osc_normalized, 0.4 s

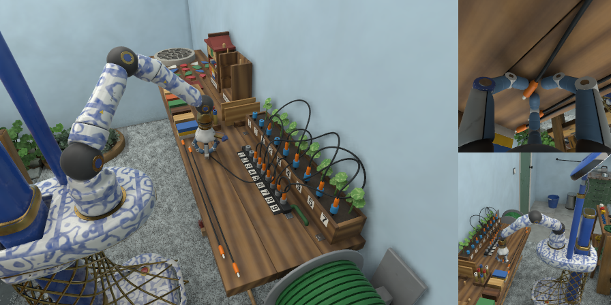R 471 234 0, -4 4 -100, -95 -31 3, 24, tips 0 -20 133, 17 10 133, -17 10 133. Base. Camera 278 -726 750, 24 76 -61, 95 -32 -3

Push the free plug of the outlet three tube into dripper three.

[0.000, 0.001, -0.012, 0.000, 0.000, 0.000, 0.79, 0.000, 0.032, 0.000, -0.031, -0.011, -0.001, 0.031, -0.019, 0.000, 0.000, 0.000, 0.000]
